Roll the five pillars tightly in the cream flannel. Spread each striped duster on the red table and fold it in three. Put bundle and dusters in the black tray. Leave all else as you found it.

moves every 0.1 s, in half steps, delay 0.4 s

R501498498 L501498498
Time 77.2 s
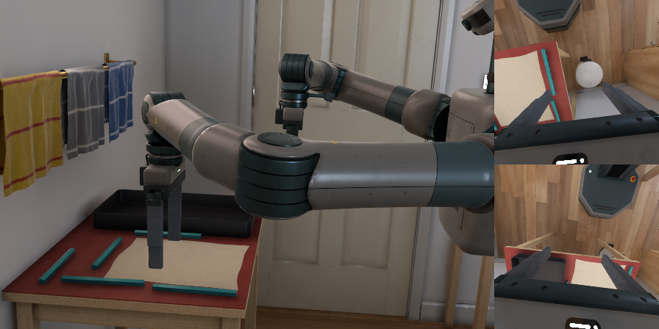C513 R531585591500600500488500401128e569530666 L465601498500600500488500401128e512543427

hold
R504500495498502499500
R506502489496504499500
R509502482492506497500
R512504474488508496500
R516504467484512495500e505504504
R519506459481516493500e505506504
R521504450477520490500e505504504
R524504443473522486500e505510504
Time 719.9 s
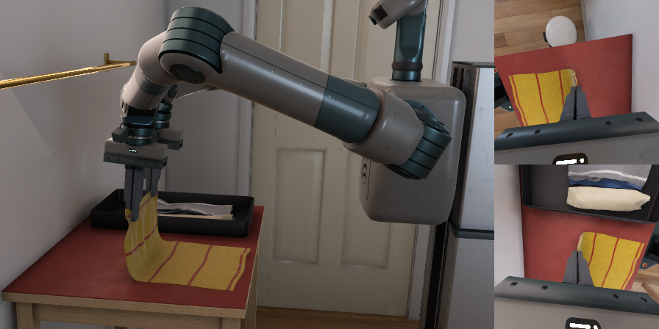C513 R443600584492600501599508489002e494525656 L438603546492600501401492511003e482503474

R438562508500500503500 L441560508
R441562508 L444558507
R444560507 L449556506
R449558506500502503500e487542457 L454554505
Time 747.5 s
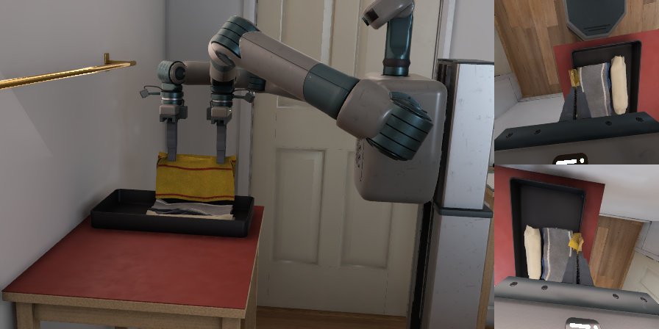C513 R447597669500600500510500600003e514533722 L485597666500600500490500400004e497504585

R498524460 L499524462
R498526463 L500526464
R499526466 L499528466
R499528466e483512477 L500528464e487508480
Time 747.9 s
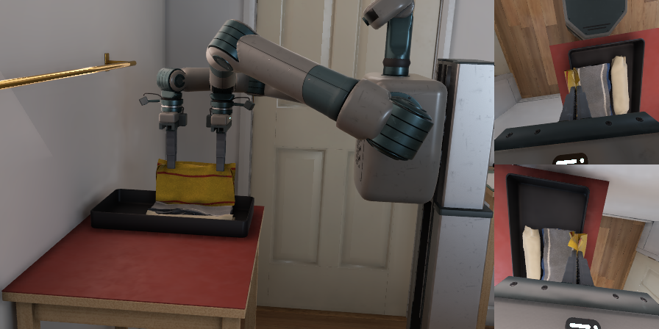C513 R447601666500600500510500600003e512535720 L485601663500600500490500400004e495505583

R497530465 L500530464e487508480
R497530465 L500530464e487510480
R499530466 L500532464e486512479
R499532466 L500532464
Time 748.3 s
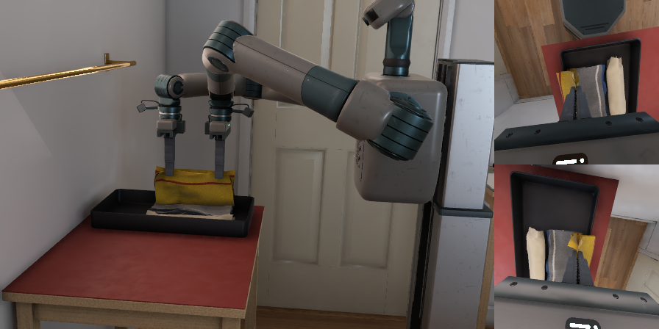C513 R446606660500600500510500600003e509538716 L484606656500600500490500400004e492506577

R499532466 L499532466
R497532465 L498532463
R498532463 L498532463
R497532462 L498532463
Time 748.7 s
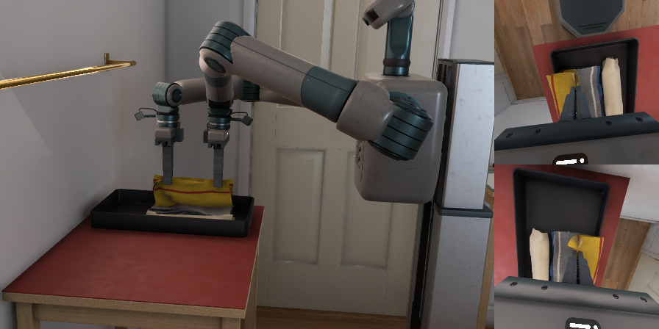C513 R446611655500600500510500600003e507539713 L483611651500600500490500400004e491506575

R497532465 L498534463
R497532465 L500532464
R499530466 L500532467
R498526470 L499526472
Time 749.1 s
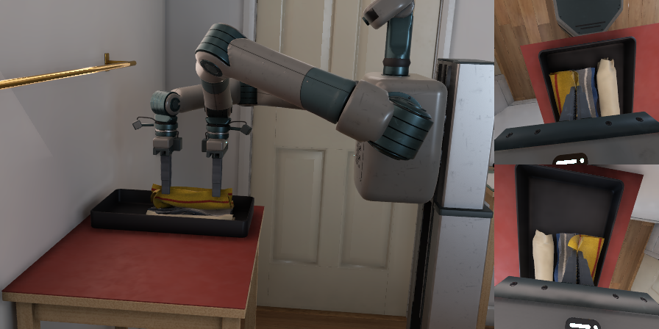C513 R445617649500600500510500600003e504543709 L483617646500600500490500400004e488508571

R498522476 L501524476e493512489
R499518482 L500516480e496506492
R500512487 L501512486
R502506491
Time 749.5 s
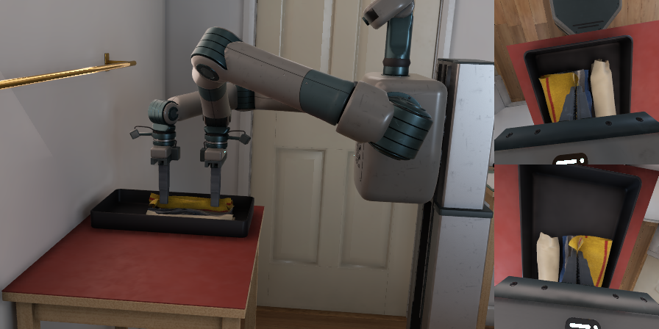C513 R444623644501600500510500600003e502546705 L482623640500600500490500400004e486510568

hold
L502500497
hold
hold
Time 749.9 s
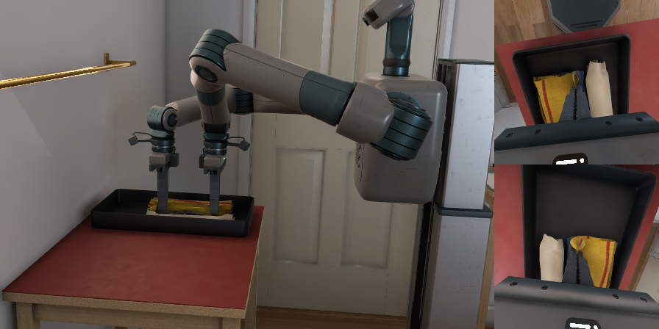C513 R444626640500600500510500600003e501548703 L482626637500600500490500400004e486511566

R501498498500500500510 L502498497500500500507
R501496493500500500507 L501496493
R500492490500500500507 L501492488502500501509
R499490484 L499490484
R501488483502500501508 L501488483500500500506
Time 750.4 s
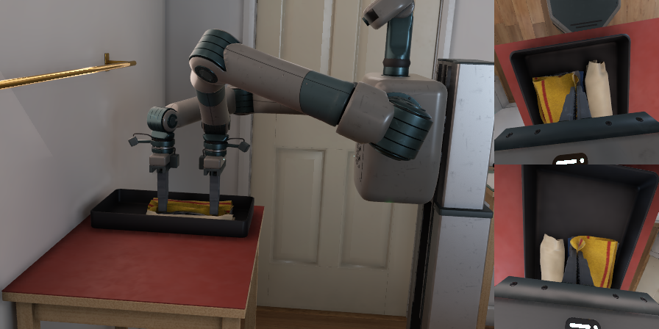C513 R444627640500600500510500600003e501549703 L482627636500600500490500400004e486511566

R500486480 L500486480
R500482477 L500482477
R500480474 L498480473
R499476472 L499478472
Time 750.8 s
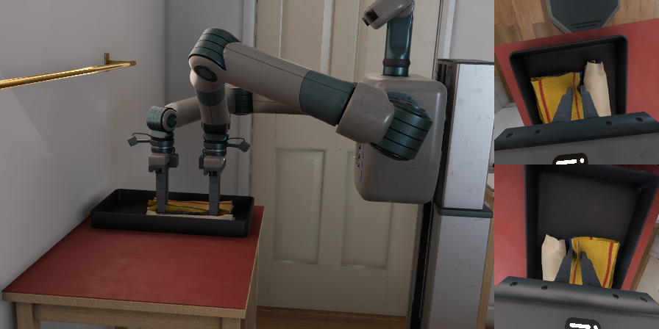C513 R444626639500600500510500600026e500548701 L482626635500600500490500400026e485510564

R499472472e488482476 L498472473
R500464477500500500508 L500464477500500500508
R500454487 L500454487
R501446496500500500512 L502448497500500500506
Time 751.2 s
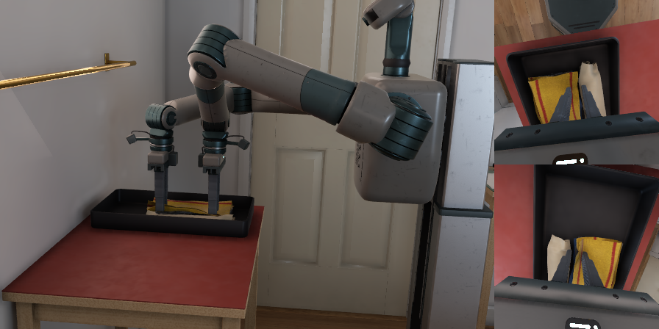C513 R443624636500600500510500600026e499547699 L481624632500600500490500400026e485508562

R502450504 L503450502e508476493
R502458507 L504460505
R504474505 L504474505
hold
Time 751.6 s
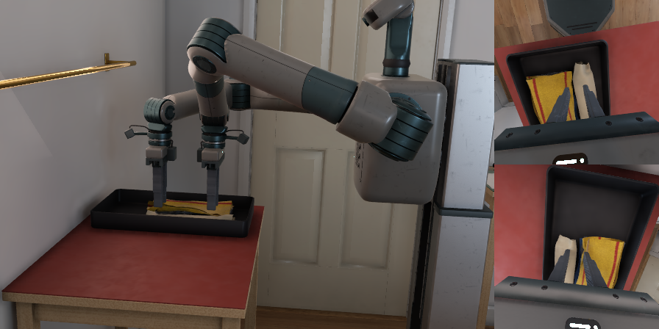C513 R443618632500600500510500600040e498542697 L481618628500600500490500400040e486503556

hold
hold
hold
hold
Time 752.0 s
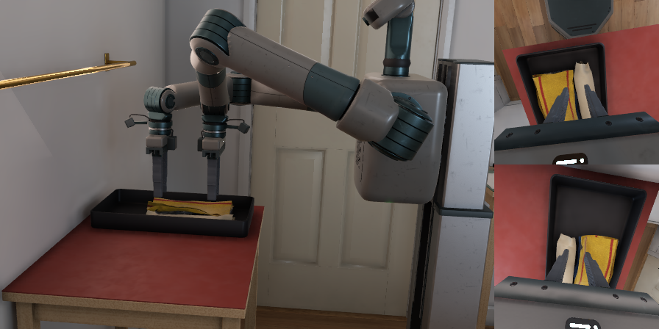C513 R443612633500600500510500600040e498540697 L481612629500600500490500400040e487500556

R503498500
L500498500
R502498501
hold
R503498500 L503498500
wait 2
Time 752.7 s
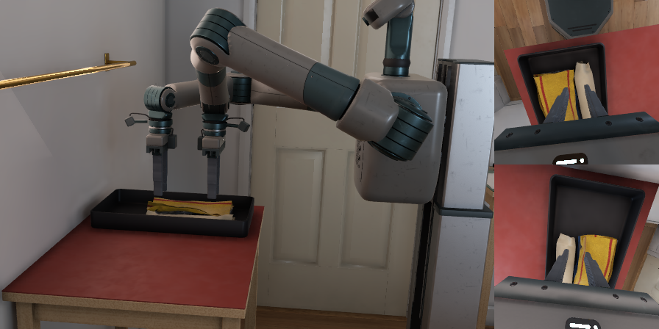C513 R443611633500600500510500600040e498540698 L481611630500600500490500400040e487500556

R499500507500500500497 L503484490502504501505
R498502516500500500490 L505470481500506500514
R494502528 L504450468500512500500
R491504534500500500493 L508438461500516500508
R491504538 L508434451500518500500e508466441
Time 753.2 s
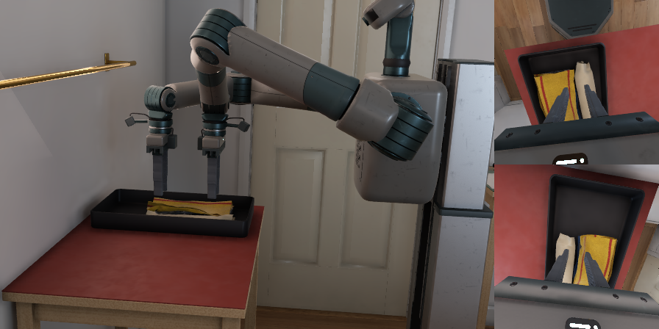C513 R443611633500600500510500600039e498540698 L481611630500600500490500400040e487500557

R491508538 L507438442500520500507e510466435
R491516531 L506450434500522500500
R494528518 L506458424500524500506
R494536501 L507468419498524499500
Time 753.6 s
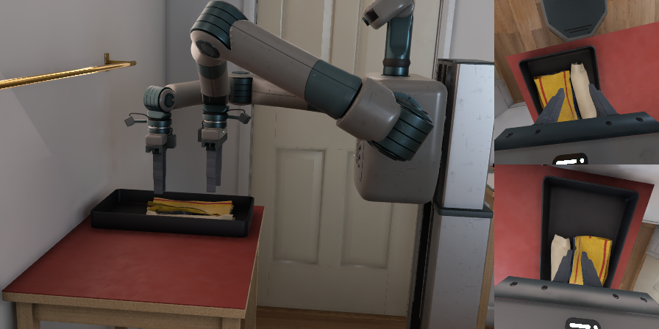C513 R441612639500600500510500600023e500541701 L482602624500600500482500402062e488495548

R496538489 L506472414498524499506
R498538483 L506476414498524499500e507494412
R501540483 L506476411500524500507e512494413
R503542487 L507476412500524500500
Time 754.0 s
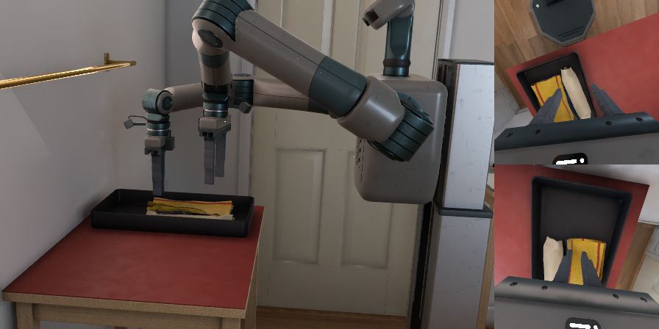C513 R440616643500600500510500600023e501542703 L482595614500600501471500404075e490491539

R501542493 L507476412500524500506
R501536496e496518489 L506476414498524499500
R501528498 L506478414498524499506
R501514498500500500497 L506478414498524499500
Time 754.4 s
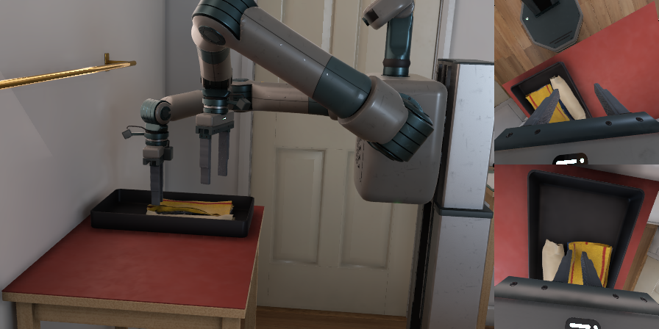C513 R439622641500600500510500600023e500546701 L483591600500600501458500409088e491489524

R503508500500500500509 L507478412499524502507
L507476412499526502500e534510413
R503498500 L506476414500526500506e538510415
R503484500 L506476414498524499500
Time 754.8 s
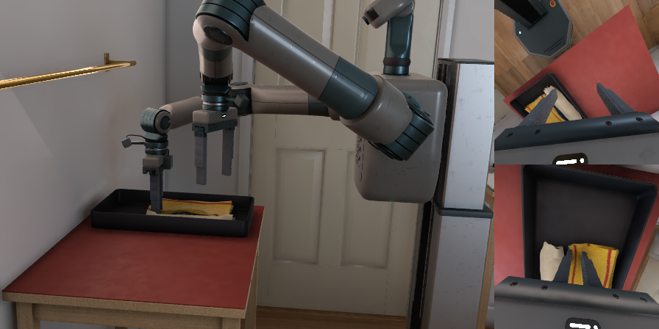C513 R439629640500600500510500600020e499549699 L484587584500600501444501417100e495489505

R502468501 L508476415498524499506
R502448501 L508476415497524500500
R502430501500500500504 L508476415497524500506
R503420500 L508476415500524500500
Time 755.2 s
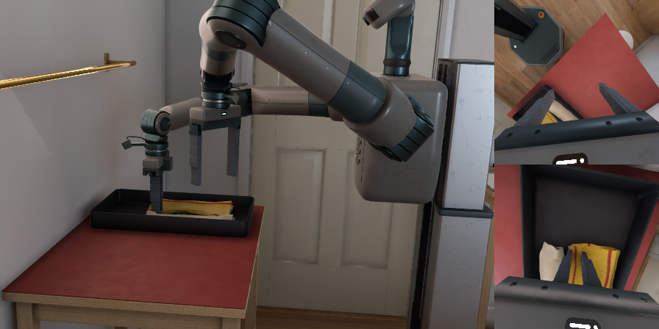C513 R439628640500600500510500600022e499550699 L484583569500600501433501426113e501490489

R503418500e500454497 L506476416500524500503e548524425
R503430500 L505480428498520499500
R502446501 L504486445498516499500
R502468501 L503490470
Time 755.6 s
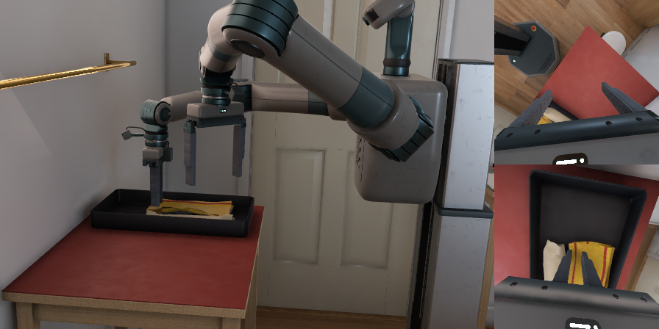C513 R439619640500600500510500600026e499545700 L485580555500600501423500436125e509494475

hold
hold
L502498501499500502500
hold
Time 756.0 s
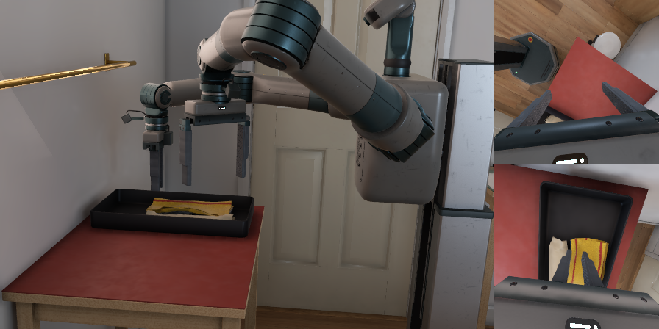C513 R440610640500600500510500600026e499539700 L485577545500600501417501444128e514496467

hold
hold
hold
R503498502 L502498504
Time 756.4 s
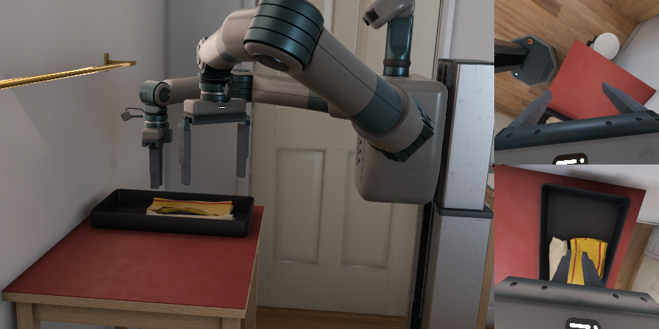C513 R439609640501600500510500600026e499538700 L485577544500600500417500445128e515497465

hold
hold
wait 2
R506482505499502502510
R511464511499506502529
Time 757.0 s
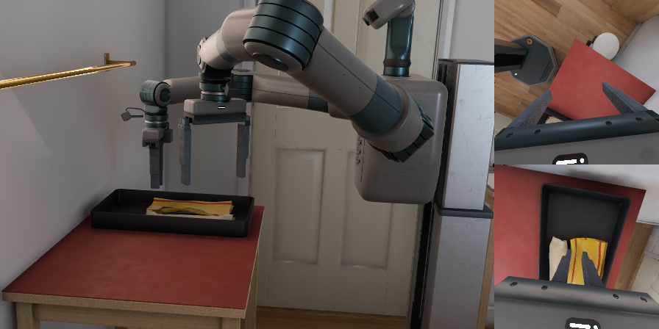C513 R439608640501600500510500600026e499538700 L485577544500600500417500445128e515497466

R517440518500512500500
R523426523500514500516
R529422528500516500500
R537426534500518500507e524458534
R547438544500522500500
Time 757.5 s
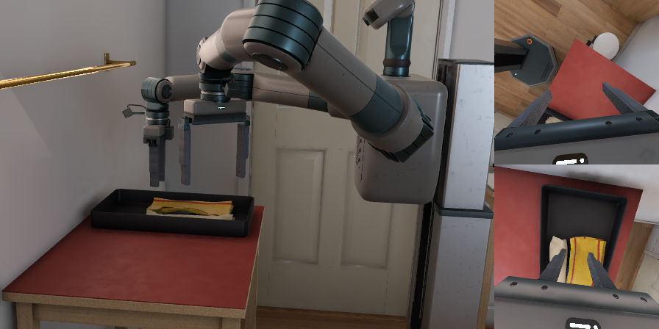C513 R440605641500600500512500599055e500537701 L485577544500600500417500445128e515497466

R555450550500524500507
R564462557501526498500
R569470561501528498506
R571474562500528500500
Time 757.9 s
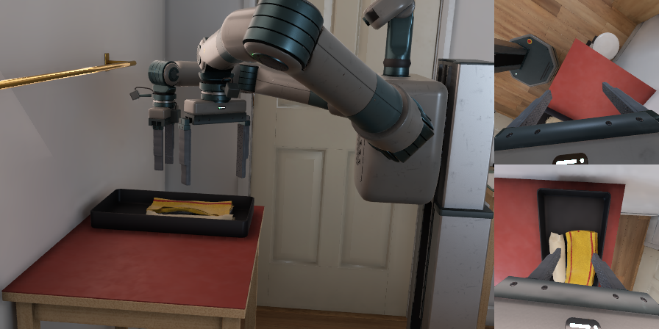C513 R445593645500600500521500598078e503531706 L485577544500600500417500445128e515497466

R572476563498528499507
R572476563500528497500e558492565
R572476563500528497507e559490561
R572476563501526498500e562486558
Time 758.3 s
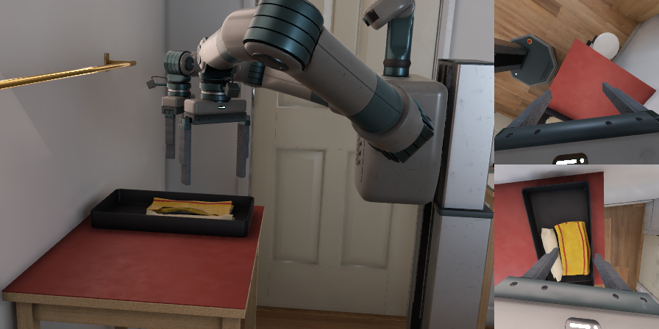C513 R455587655499600500536500593091e511527716 L485577545500600500417500445128e515497466

R573476562501526498507
R573476562500526500500
R572476561500528500506
R573476562501528498500
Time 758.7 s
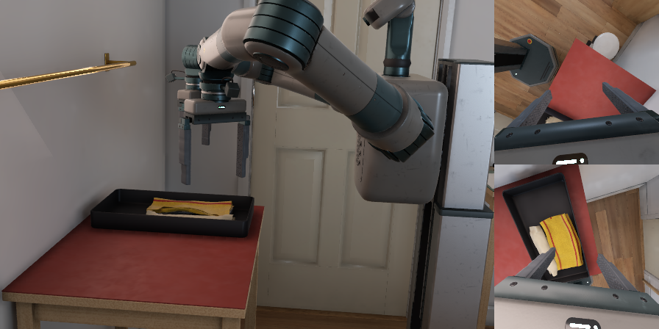C513 R467583665500600500550500586105e521526728 L485577545500600500417500445128e515497466

R572476563500528497507
R571476562500526497500
R569476561500526500503
R559480551500522500500
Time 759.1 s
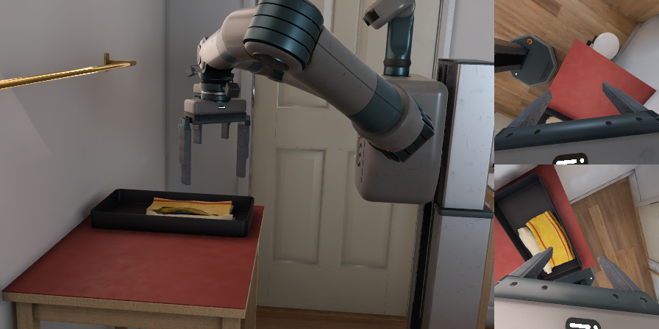C513 R480579677499600500565500576118e536524740 L485577545500600500417500445128e515497466

R546484538500518500500
R528490522
hold
hold
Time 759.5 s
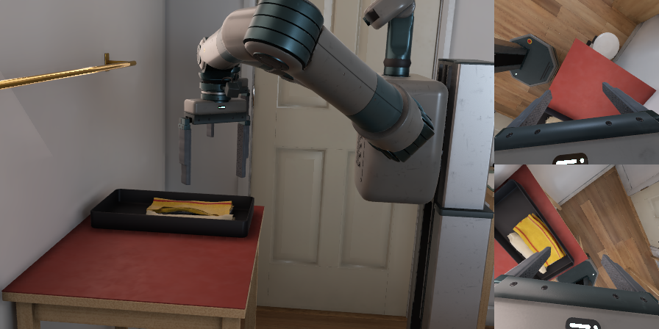C513 R490576686499600500574501567128e545525746 L485577545500600500417500445128e515497466

R503498500501500498500
hold
hold
hold
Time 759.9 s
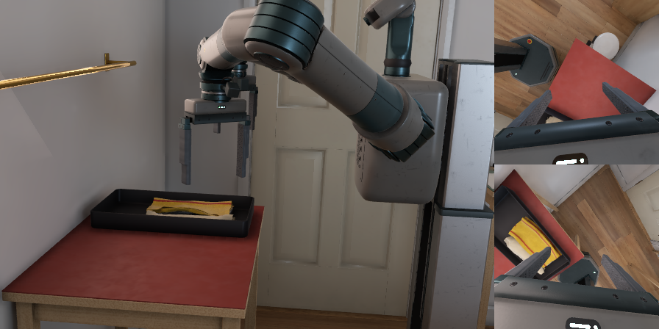C513 R494574690500600500578500562128e552525749 L485577545500600500417500445128e515497466

hold
hold
hold
hold
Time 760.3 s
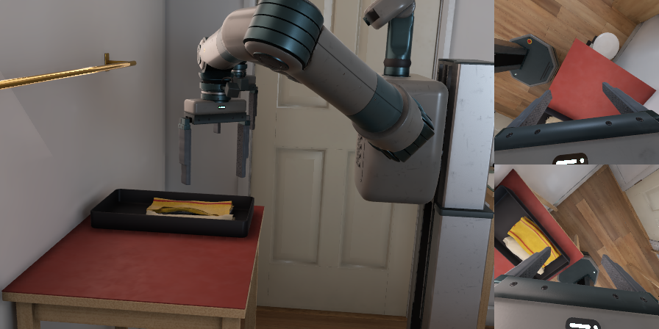C513 R494574690500600500578500562128e552525749 L485577545500600500417500445128e515497466

hold
hold
hold
hold
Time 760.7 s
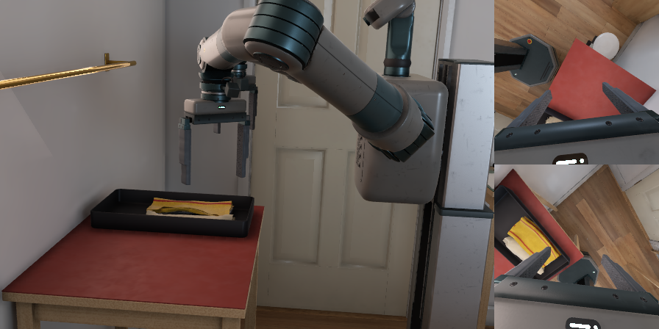C513 R494574690500600500578500562128e552525749 L485577545500600500417500445128e515497466

hold
hold
hold
hold
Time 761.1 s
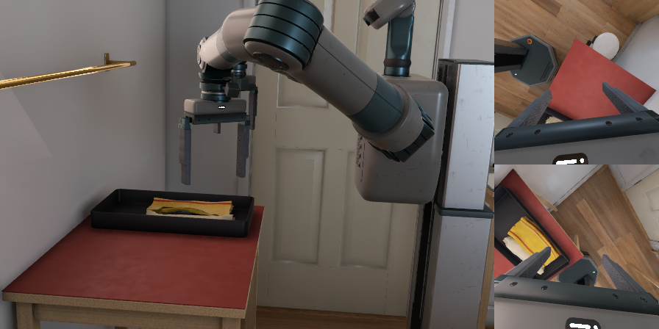C513 R494574690500600500578500562128e552525749 L485577545500600500417500445128e515497466

done
